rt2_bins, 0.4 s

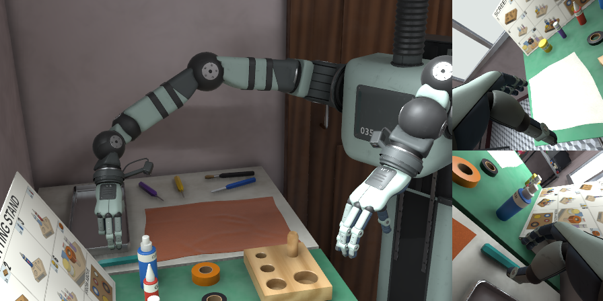R 635 -300 62, 4 5 -100, 60 80 6, 43, tips 13 10 104, 20 66 106, 5 66 105, -9 33 56. L 474 198 206, 0 1 -100, -99 14 0, 81, tips 13 10 103, 18 -89 104, 3 -89 105, -11 -90 102. Base. Camera 1135 624 639, -62 -70 -35, -75 67 -2

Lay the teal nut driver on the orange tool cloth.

0 133 123 108 127 128 131 135 128 129 128 128 128 128 128 127 128 128 128 127 125 124 115 128 128 124 0 128 128 128 128 128 128 128 128 128 128 128 128 128 128 128
